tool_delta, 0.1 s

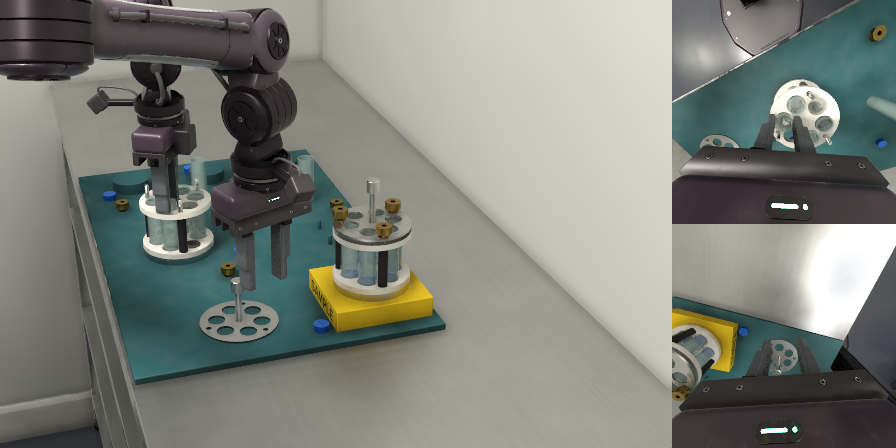R -86 616 1117, -1 100 0, -78 -1 -63, 35. L -241 643 1383, 1 100 0, 21 0 98, 25. Base. Camera 748, 0 44 90, 100 0 0

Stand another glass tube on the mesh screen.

R500500500 L500500500500500500515 B500500500
